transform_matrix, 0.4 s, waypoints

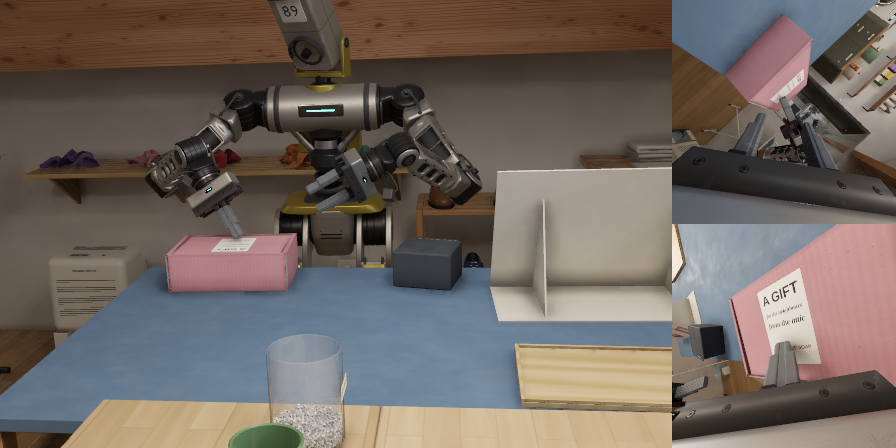R 557 -136 96, 32 51 -80, 3 -85 -53, 0. L 530 39 164, 23 -87 -44, 56 -25 79, 50. Base. Camera 2241 281 537, -96 -11 -24, -11 99 -4
right matrix: 0.946 0.026 0.324 0.557 -0.152 -0.846 0.511 -0.136 0.288 -0.533 -0.796 0.096; gripper: 0.000
left matrix: 0.796 0.562 0.227 0.530 0.424 -0.249 -0.871 0.039 -0.433 0.789 -0.436 0.164; gripper: 0.050
base: 0.000 0.000 0.000

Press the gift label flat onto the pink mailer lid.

right matrix: 0.948 0.030 0.317 0.553 -0.146 -0.843 0.517 -0.196 0.283 -0.536 -0.795 0.148; gripper: 0.036
left matrix: 0.791 0.564 0.236 0.530 0.432 -0.244 -0.868 0.039 -0.432 0.789 -0.437 0.164
